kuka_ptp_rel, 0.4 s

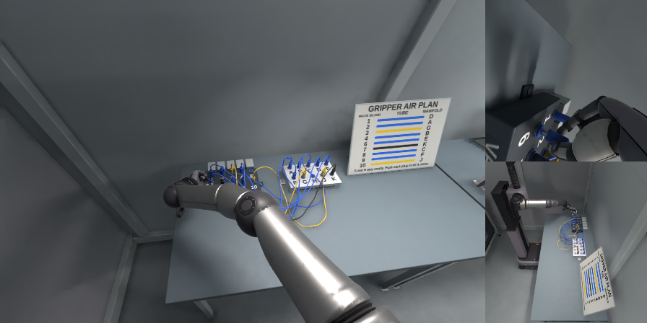R joints 81 -16 56 46 41 72 -133, 621 67 76, 29 -73 -61, 93 38 -1, 3, tips 13 28 105, 13 51 105, 6 38 54, -8 35 49. Torso joints 828. Base. Camera 131 -9 683, 69 -7 -72, -11 -99 0

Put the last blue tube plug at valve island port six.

PTP_REL {A1 -0.48, A2 -0.25, A3 -0.21, A4 -0.62, A5 -0.14, A6 -0.27, A7 0.07}
GRIP(0.0)
SET_thumb({thumb_x 1.3, thumb_y 9.3, thumb_z -4.5})
SET_index({index_x 1.2, index_y -8.8, index_z -4.1})
SET_middle({middle_x 0.0, middle_y -0.2, middle_z -0.9})
SET_ring({ring_x 0.0, ring_y 1.0, ring_z -0.6})
